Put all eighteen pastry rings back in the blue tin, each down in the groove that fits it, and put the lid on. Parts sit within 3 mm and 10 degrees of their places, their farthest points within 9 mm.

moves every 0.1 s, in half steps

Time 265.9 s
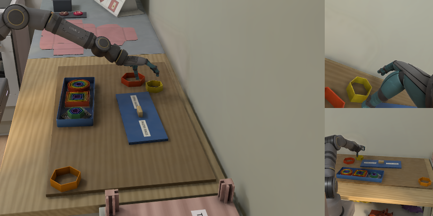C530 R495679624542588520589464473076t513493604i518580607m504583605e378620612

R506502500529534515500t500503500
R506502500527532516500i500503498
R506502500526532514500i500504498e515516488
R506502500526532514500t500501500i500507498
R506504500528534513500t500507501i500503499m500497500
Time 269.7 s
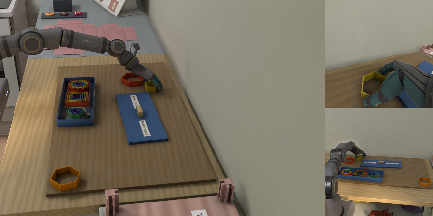C530 R502692630537586536570500429061t513500605i518573605m504574605e389642611

Rt500502500i500498500m499500500
Rt500508501i500496500m500499500
Rt500514501i500492500
R499494498m500498500
R500482500m500497499
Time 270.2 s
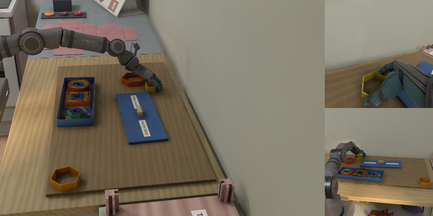C530 R502692630537586536570500429059t513502605i518573605m503574605e389642611

R499466498t500510500
R496448495501498502500t501510500i499492499
R483440481499494504500
R460440459500486513500
R435446436500480517500
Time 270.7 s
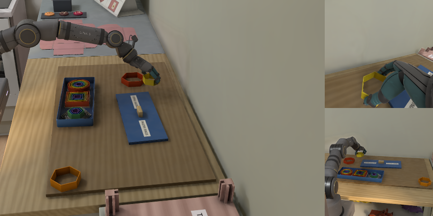C530 R499683627534587537572501431059t513501605i517573605m503573605e387634609

R414454418501474521500
R402466410502472518500
R394474406502472518500
R394480404503474514500
R392486405502476512500
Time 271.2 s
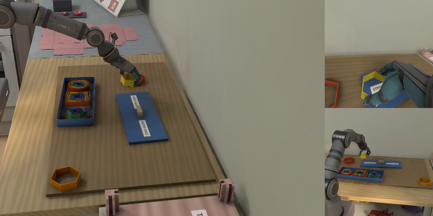C530 R477675608515589543583512446059t513501605i517573605m503573605e374610593

R394492404502478506500
R392496405503480503500
R391500403504484499500
R391506403504486494500
R393512402503488490500
